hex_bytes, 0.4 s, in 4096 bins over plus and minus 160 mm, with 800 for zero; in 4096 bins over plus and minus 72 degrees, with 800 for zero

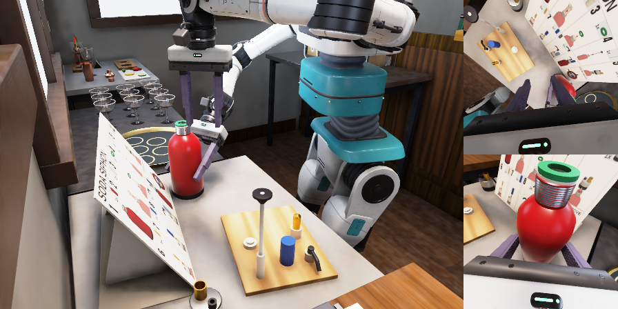R -148 479 854, -43 59 -69, -85 0 53, 93. L -69 278 736, -1 100 1, -98 -1 18, 56. Base. Camera 1295, -1 45 90, 100 2 0

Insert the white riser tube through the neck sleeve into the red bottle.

8008008008008008005A3B9B51C7BA800800800905800800800
